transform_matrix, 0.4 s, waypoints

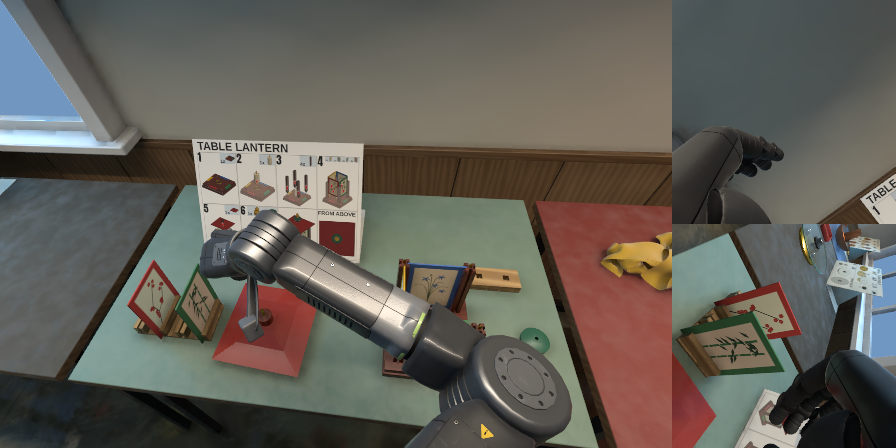R 483 -174 231, 47 -11 -87, 22 98 -1, 15, tips 15 32 124, 21 62 126, 4 62 125, -12 63 122, -28 65 109. L 549 63 585, 47 -17 -87, -81 30 -50, 96, tips 15 12 123, 21 -106 124, 4 -106 125, -13 -107 122, -28 -104 102. Base. Camera 101 -330 750, 66 -4 -75, -13 -99 -6
right matrix: -0.854 0.216 0.473 0.483 0.184 0.976 -0.114 -0.174 -0.487 -0.010 -0.874 0.231; gripper: 0.015; thumb: 0.015 0.032 0.124; index: 0.021 0.062 0.126; middle: 0.004 0.062 0.125; ring: -0.012 0.063 0.122; little: -0.028 0.065 0.109
left matrix: -0.343 -0.814 0.469 0.549 -0.939 0.300 -0.168 0.063 -0.004 -0.498 -0.867 0.585; gripper: 0.096; thumb: 0.015 0.012 0.123; index: 0.021 -0.106 0.124; middle: 0.004 -0.106 0.125; ring: -0.013 -0.107 0.122; little: -0.028 -0.104 0.102
base: 0.000 0.000 0.000

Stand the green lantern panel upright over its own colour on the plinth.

right matrix: -0.842 0.245 0.481 0.512 0.212 0.969 -0.124 -0.053 -0.496 -0.003 -0.868 0.212
left matrix: -0.344 -0.814 0.469 0.549 -0.939 0.300 -0.168 0.064 -0.004 -0.498 -0.867 0.585
